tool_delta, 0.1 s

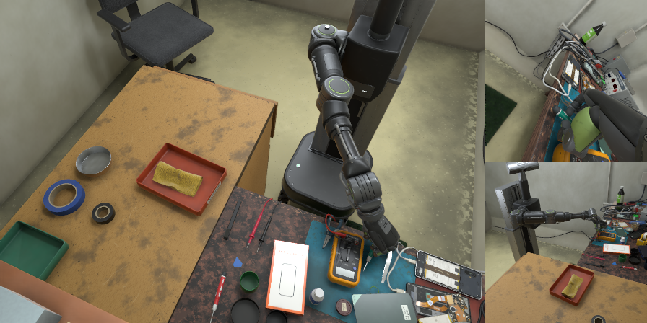R 365 907 332, -12 99 -11, 77 3 -63, 3, tips 19 37 97, 22 62 96, 7 50 65, -12 47 59, -26 45 53. Camera 924, 0 83 56, 100 0 0

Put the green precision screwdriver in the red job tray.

R500500500500500500497t500502499i500498499m500500499r500500500l500500500
